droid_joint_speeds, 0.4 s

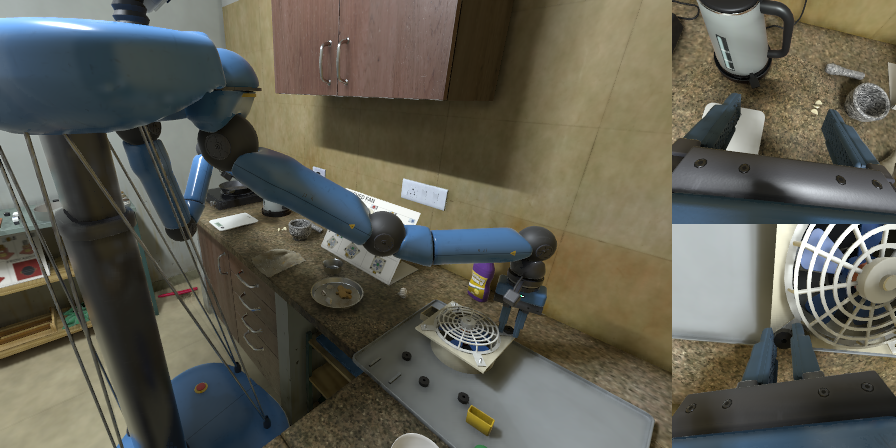R joints 55 55 41 0 -96 -62, 445 -737 822, 0 0 -100, -11 99 0, 20. L joints 28 10 134 27 -104 158, 513 338 957, 70 -12 -71, -16 -99 0, 94. Torso joints 567. Base. Camera -283 -775 1326, 73 57 -39, 63 -78 3

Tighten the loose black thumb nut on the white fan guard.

[0.00, 0.00, -0.01, -0.01, 0.00, 2.06, 0.84, 0.00, 0.00, 0.00, 0.00, 0.00, 0.00, 0.00, 0.000, 0.000, 0.000, 0.000]
